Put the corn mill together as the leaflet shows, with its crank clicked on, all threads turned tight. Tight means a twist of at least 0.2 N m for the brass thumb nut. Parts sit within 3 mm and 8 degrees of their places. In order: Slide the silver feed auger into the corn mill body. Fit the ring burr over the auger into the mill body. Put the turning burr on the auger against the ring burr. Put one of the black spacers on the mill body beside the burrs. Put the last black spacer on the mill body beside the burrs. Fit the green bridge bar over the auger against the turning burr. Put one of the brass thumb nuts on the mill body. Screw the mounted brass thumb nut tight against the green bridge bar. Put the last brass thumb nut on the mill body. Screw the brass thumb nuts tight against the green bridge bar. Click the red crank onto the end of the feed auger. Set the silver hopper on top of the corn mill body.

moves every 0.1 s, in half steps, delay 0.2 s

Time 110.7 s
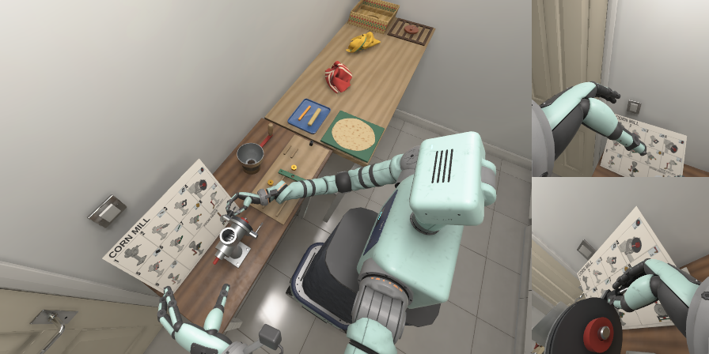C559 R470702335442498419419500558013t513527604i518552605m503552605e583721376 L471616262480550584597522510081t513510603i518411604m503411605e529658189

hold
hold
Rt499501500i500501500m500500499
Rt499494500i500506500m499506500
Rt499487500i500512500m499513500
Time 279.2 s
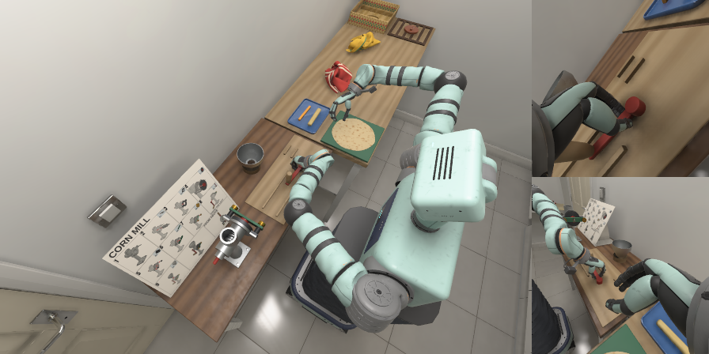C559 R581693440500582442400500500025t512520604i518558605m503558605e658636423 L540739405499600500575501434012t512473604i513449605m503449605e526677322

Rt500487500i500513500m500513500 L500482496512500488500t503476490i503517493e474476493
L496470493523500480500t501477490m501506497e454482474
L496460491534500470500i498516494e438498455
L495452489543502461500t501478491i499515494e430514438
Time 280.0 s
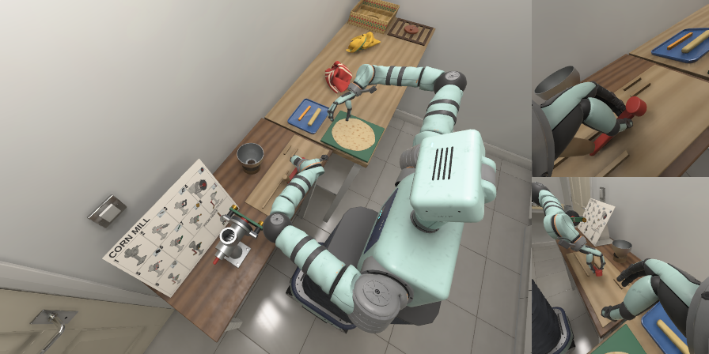C559 R581693440500581442400500500051t512507604i518571605m503571605e658637423 L540728404530589535575500434013t512473604i518448605m504448605e508677308

L496464493553500454500t504473488
L496466493554502456500t505473488i500519492
L496468487552502457500t505472487i502520491m500509496
L496470469545502465500
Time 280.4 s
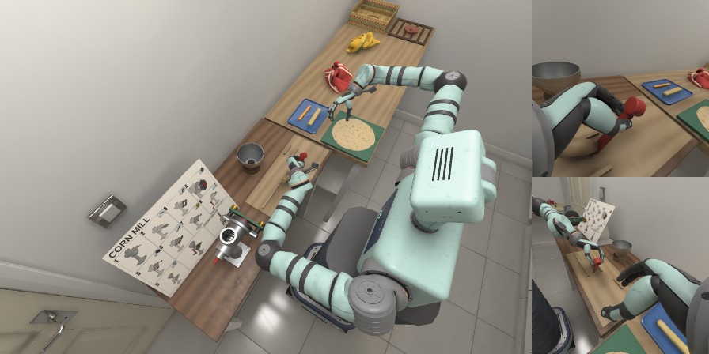C559 R581693440500582442400500500052t512507604i518571605m503571605e658637423 L539718404556554563575500434012t511473604i514449605m504448605e504694292

L496472446537504475500
L495474420528508489500t505472487i495516493
R499496494 L495474398520510499500t507473488i493513494
R490496485499500503500 L492476384512510507500t508474489
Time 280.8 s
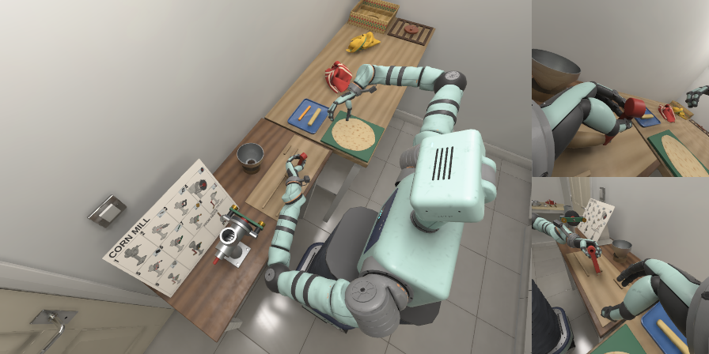C559 R581693440500581442400500500052t512507604i518571605m503571605e658637423 L539711398567515573573503432012t510473604i523451604m504447605e512712278

R478496473498500505500 L492478375510512511500t507475489i499516493m500509496
R461498457495500509500 L493478372510512511500t505474488i500518493m500507497
R444500440492502511500 L492478373508512512500t504473488
R428502426491502513500 L486480376507510510500
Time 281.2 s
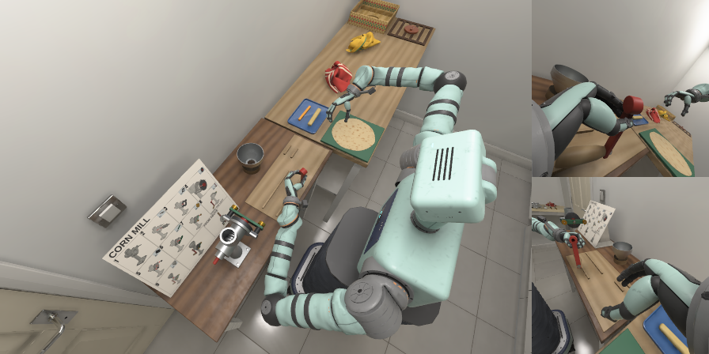C559 R578693437498581441400498500052t512507604i518571605m503571605e658636423 L537706373571510569568514428012t514474604i517449605m504449604e508712254

R418502413491502518500 L478484377506508508500
R415502408489502519500 L466488379503506505500
R415500408487502520500 L455490380499502503500t503475488e527428387
R414502411487502520500 L446492384498498501500e540432396
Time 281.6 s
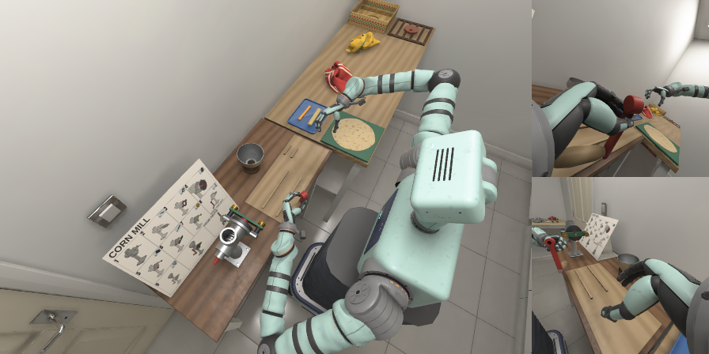C559 R563693422490576436401488501052t512507604i518572605m503572605e652636425 L534702346575512565562522425012t514473604i518448605m503449604e507701228

R413502409487502520500 L440496387496496500500e546428407
R413502409489502519500 L436498387495494498500e546424424
R414504411489502519500 L434498387494494496500t503474488i499519491e541416438
R414504411487504520500 L434498387496494497500t503473488i499520491e534412452
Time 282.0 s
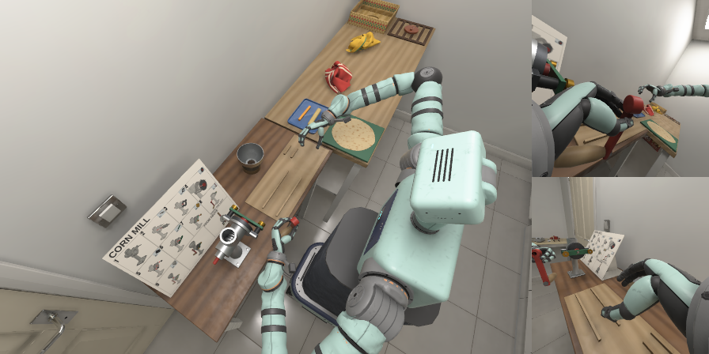C559 R543694402480568429403475504052t512507604i518572605m503572605e639638430 L523701320574514566562521425012t514473604i518448605m503449604e515685204

R414502411488504521500 L435498389496492497500t503472487m500507497e530414465
R414502411488502521500 L435496389495492498500m500508497e522420481
R415504412487502520500 L435496389495494498500
R415502412487504520500 L434496392495494498500
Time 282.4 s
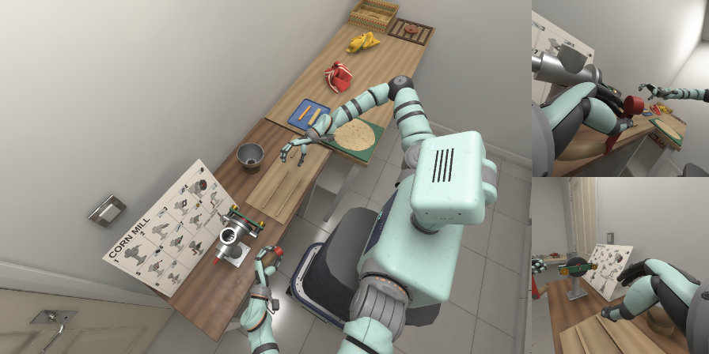C559 R524695382470558424408463507052t512507604i518572605m503572605e622651434 L508701296571516569566517427012t513473604i521449605m503448605e523666193

R415502412487504520500 L431498400495492498500t505473488i496518492
R413502413487504520500 L423502424494488496500
R413502413488504521500 L414508455492484497500t505474489
R419504415489504519500 L404512491492480497500
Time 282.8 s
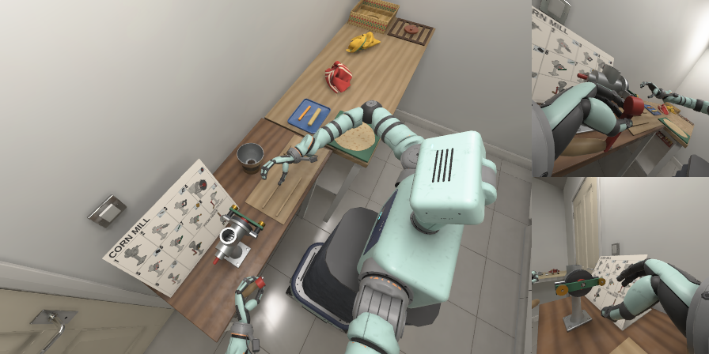C559 R505696362463547420413451512052t512507604i518572605m503572605e604678429 L494701273568518571570513430012t512473604i521449605m503447605e525652192

R428502421492504515500 L396516519489478496500
R443500434494504510500 L398514541489478496500t506475489m501508496
R459500449495502507500 L406512550490478498500i495516493
R477498467 L426508549493482499500t506475490
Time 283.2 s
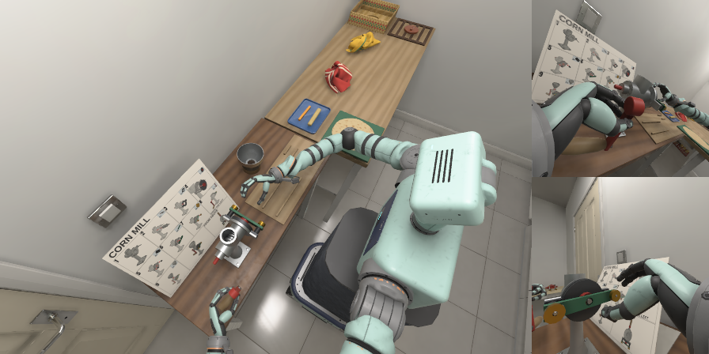C559 R486697344457535417420442517052t512507604i518572605m503572605e587697412 L473705270560520578578506438012t512474604i522450605m503448605e521662194

R490496480 L447504546496488500500t505475489m500507497
R498496492 L470498535t505474488i496517492m500507497
L486496522498496501500t505473488i497518492
L494496510t506472487m500508496
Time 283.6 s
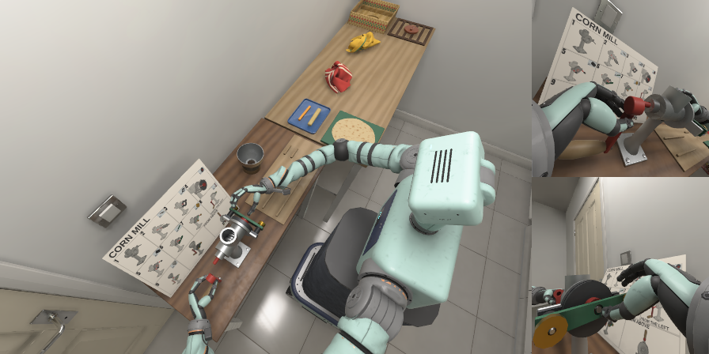C559 R480697335455532417422440519052t512507604i518572605m503572605e581701403 L456708280552523582585501447013t513474604i520449605m504448604e514671201

Lt505471486i498520490
Li494520490m500509496
Lt506472487
hold
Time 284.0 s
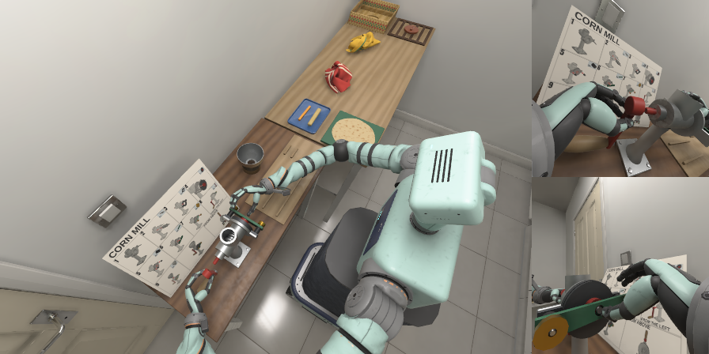C559 R479697335455532417422440519052t512507604i518572605m503572605e581701403 L454708283550524583585501448012t514473604i524450605m504448604e512673203

Lt507471487
R504496503 L505494502
R507496505 L506494504i499520491m501505498
Lt504472487
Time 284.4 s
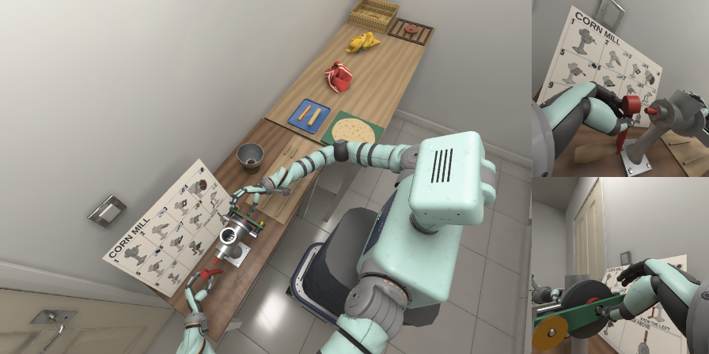C559 R479697335455532417422440519052t512507604i518572605m503572605e581701403 L454708283550524583585501448011t515473604i518449605m503450603e512673203

L504496503
Lt501474488i504518493m500504499
hold
Lt498475488i503519492m500503499
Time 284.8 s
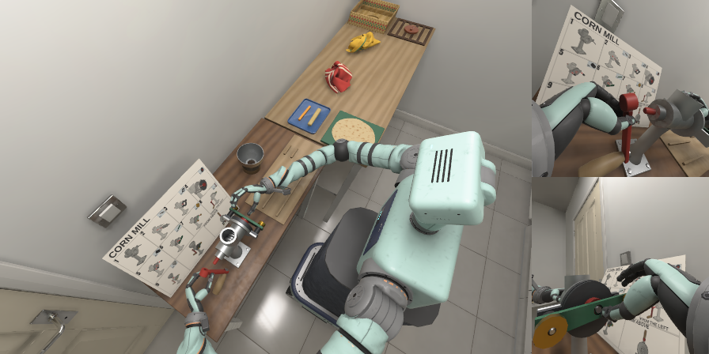C559 R480697336455532417422440519052t512507604i518572605m503572605e581701403 L454708283550524583585501448010t519472604i513449605m504451603e512672203

L504494500499500503500t498477490
L505494502497500508500t500479491i498518492
L505494502497500512500t501480492m501505498
L505494502494502516500t501481492i499517493
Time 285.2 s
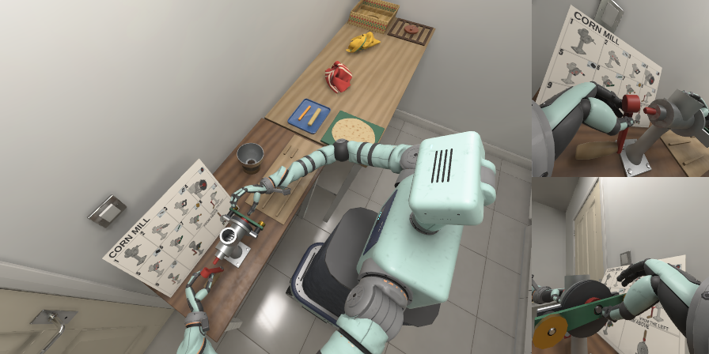C559 R480697336455532417422440519052t512507604i518572605m503572605e581701403 L454708283550524583585501448011t514472604i518448606m503449604e512672203

L505496502494502519500t501480492
L505496502494502521500t502478491i501518493
L505494502494502521500t502476489i501520491m500506497
L505494502494500521500t502475489
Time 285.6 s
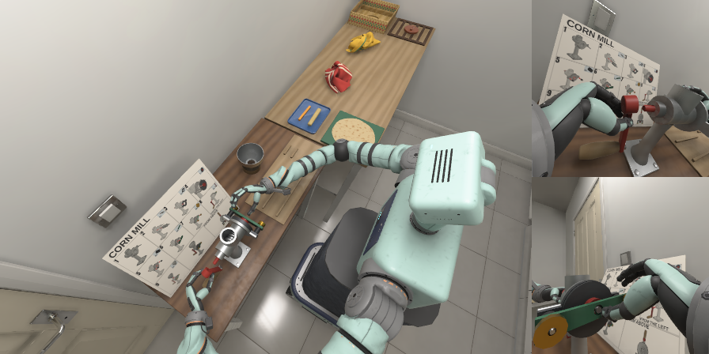C559 R480697336455532417422440519052t512507604i518572605m503572605e581701403 L454708284547533582584509447012t514472604i515448605m504449604e513671202

L507494501494500521500
L507496501493502521500t502474488i503521491
L506494504494502521500t502472487i503522491m501506498
L506494504495502518500i503522490
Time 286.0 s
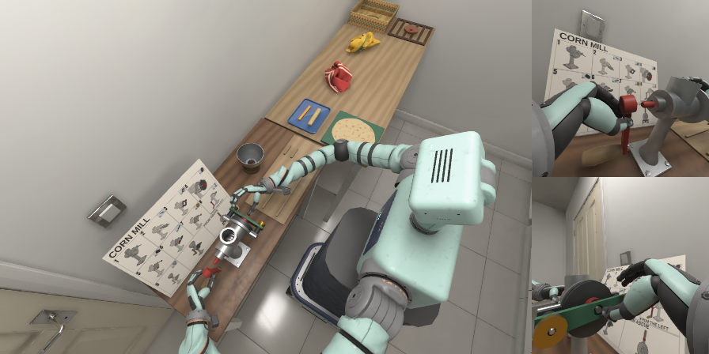C559 R480697336455532417422440519052t512507604i518572605m503572605e581701403 L455708284542544580582520446011t514472604i513448605m503450604e514670201

L505496502495502513500
L504496500496500511500t502474488
Lt503476489i498520491
Lt503478491i497518492m500507497
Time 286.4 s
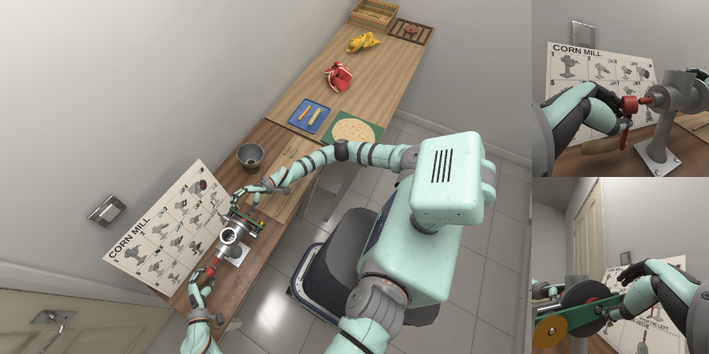C559 R480697336455532417422440519052t512507604i518572605m503572605e581701403 L455708284537552577578528444011t512472604i519448605m504449605e514670200

Lt504479492i499517493m500506497
Lt503478491i503518493
Lm500504498
L503496501498498501500
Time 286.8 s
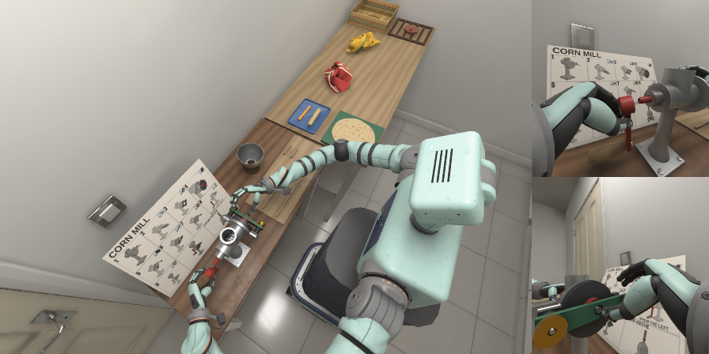C559 R480697336455532417422440519052t512507604i518572605m503572605e581701403 L455708284535553577577529444011t513473604i515448605m504450605e515669200

L504498500494496501500
L504502500487494500500
L504506500482490500500
L503506501480486501500
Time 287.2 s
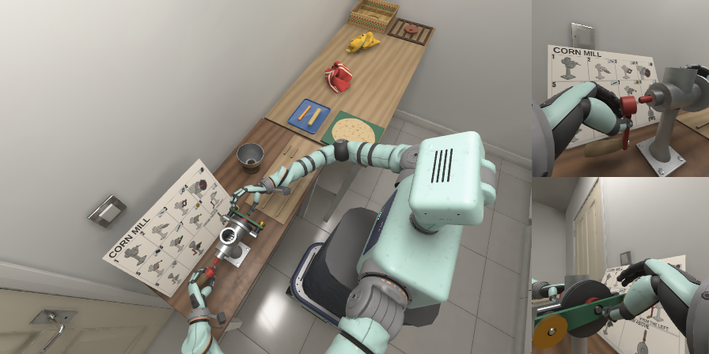C559 R480697336455532417422440519052t512507604i518572605m503572605e581701403 L455709284534555576578528444012t512473604i517448605m504449605e515668199

L502508499479486499500
L502508499479486499500
L503508501478486500500
L504508500480488501500
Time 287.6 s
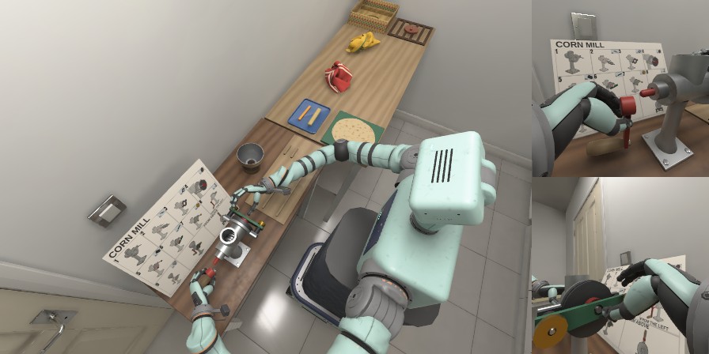C559 R480697336455532417422440519052t512507604i518572605m503572605e581701403 L455712284528565570583520448012t512473604i517448605m504449605e515661199

L504508498485490501500
L502508499489492501500
L502508499494496501500
L504510498
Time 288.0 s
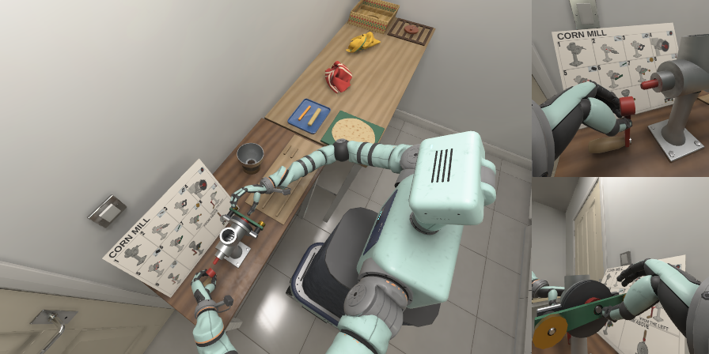C559 R480697336455532417422440519052t512507604i518572605m503572605e581701403 L455715284522575563588512454012t511473604i517448605m504449605e514655200

L504510500497500499500t505478491
L504506500
L503502501
hold
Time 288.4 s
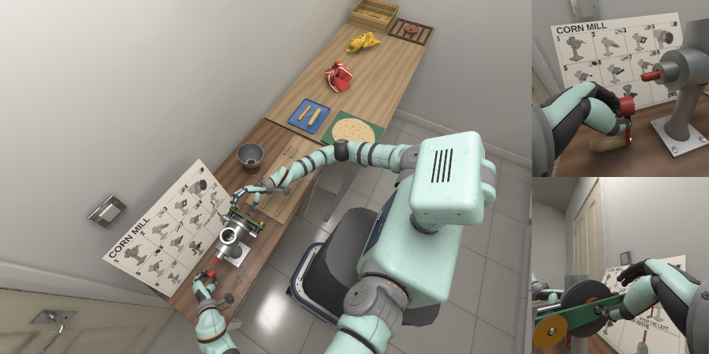C559 R480697336455532417422440519052t512507604i518572605m503572605e581701403 L455718283521577561589511455012t511472604i517448605m504449605e513655201

hold
L504498500t503484494i499515494
Lt501494498i500506498
Lt500501500i500499500m500499500
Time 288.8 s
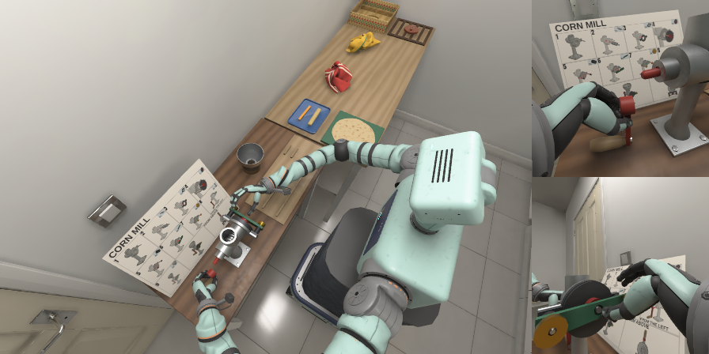C559 R480697336455532417422440519052t512507604i518572605m503572605e581701403 L455719284521577560589510455009t512472604i518448606m504453603e513655201

Lt500501500i500499500m500498500
Lt500502500i500499500m500497501
L503498501t500502500i500498500m500496501
Lt500505500i500496500m500493501
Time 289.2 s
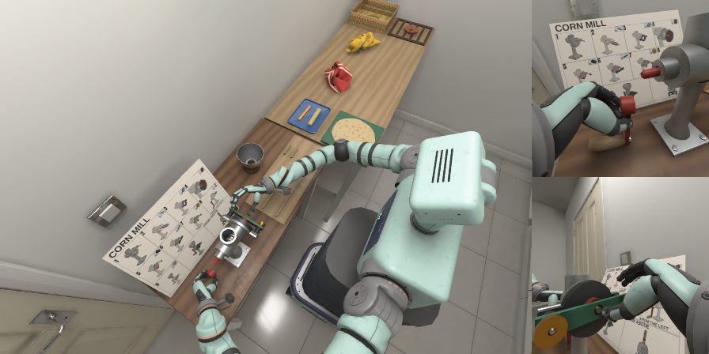C559 R480697336455532417422440519052t512507604i518572605m503572605e581701403 L455719283521577560589510455012t512473604i518446606m504453603e513655201

Li500496499m500491501
Li500497499m500490502
Lt500502501m500492502
Li500501500
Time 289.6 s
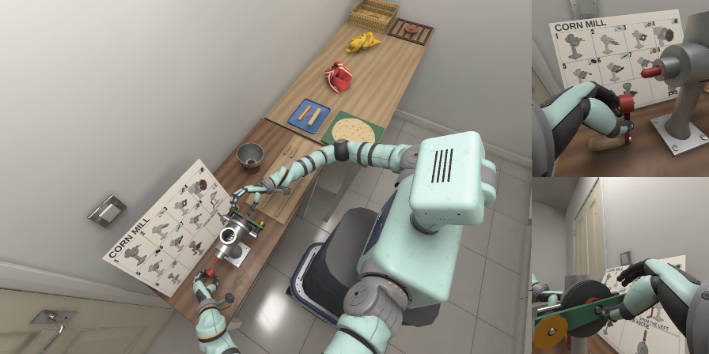C559 R480697336455532417422440519052t512507604i518572605m503572605e581701403 L455719283521577560589510455021t512477604i518442606m504446604e513655201

Lm500501500
hold
L502496499505502497500
L502498499512504492500
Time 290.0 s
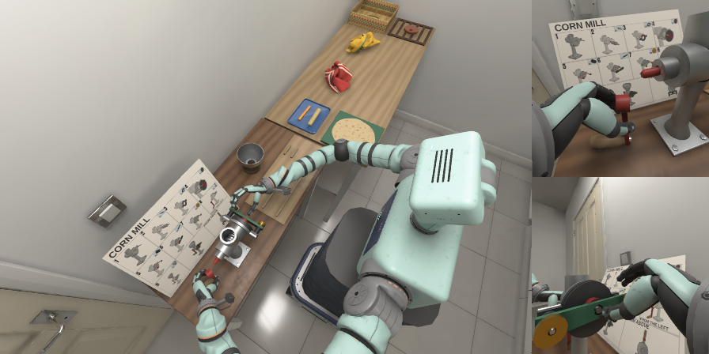C559 R480697336455532417422440519052t512507604i518572605m503572605e581701403 L455719284521577560589510455027t512479605i518441605m504439605e513655201

L501500497521508488500
L499498498527512482500
L499498498531512481500
L500500500531512481500
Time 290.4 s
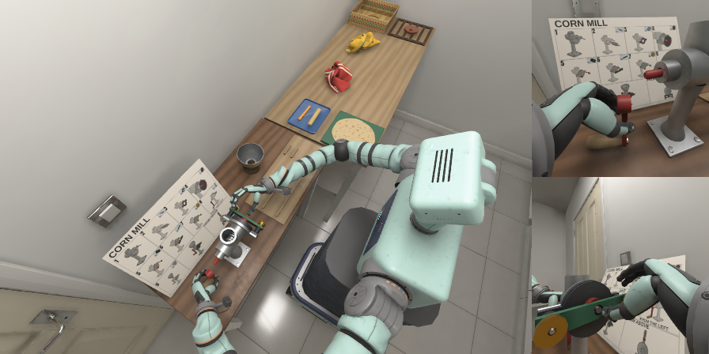C559 R480697336455532417422440519052t512507604i518572605m503572605e581701403 L455719284528570566588509453025t512479605i518442605m504441605e513660201

L500500500532514480500
L500500500532514478500e490564525
L501500502530512479500
L503502501530512479500
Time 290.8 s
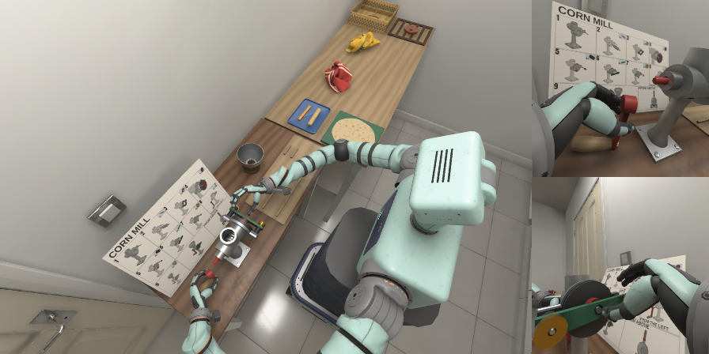C559 R480697336455532417422440519052t512507604i518572605m503572605e581701403 L454719283544547576584508446025t512479605i518442605m504441605e512672203

L503502501532514480500
L502500504531512481500
L502500504523510484500
L504498503516508488500
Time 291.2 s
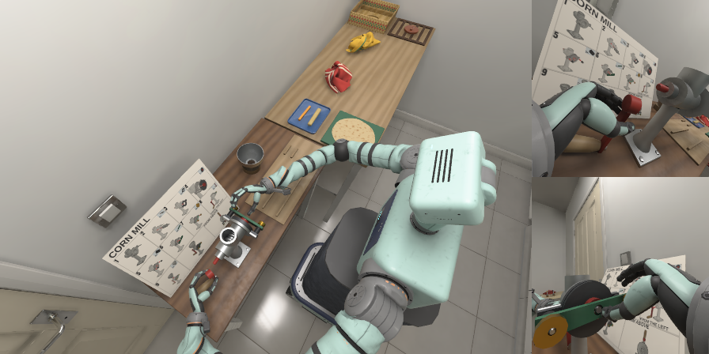C559 R480697336455532417422440519052t512507604i518572605m503572605e581701403 L454719283558520579579508440025t512479605i518442605m504441605e509685210

L504496500508504494500
hold
L503496501
hold
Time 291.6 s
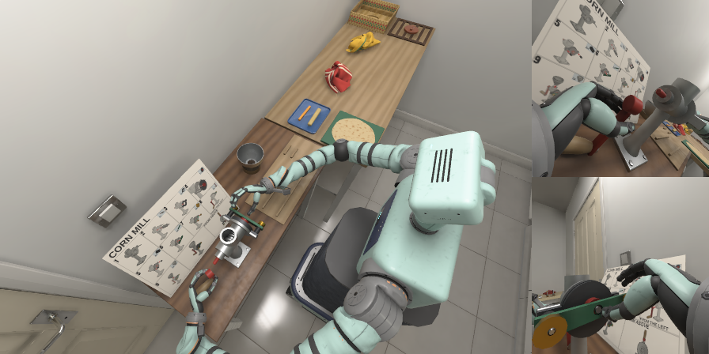C559 R480697336455532417422440519052t512507604i518572605m503572605e581701403 L454719284563504577577509437025t512479605i518442605m504441605e507690216

hold
L503498501500502500500
L500498500499506498500
L498498501501510497500
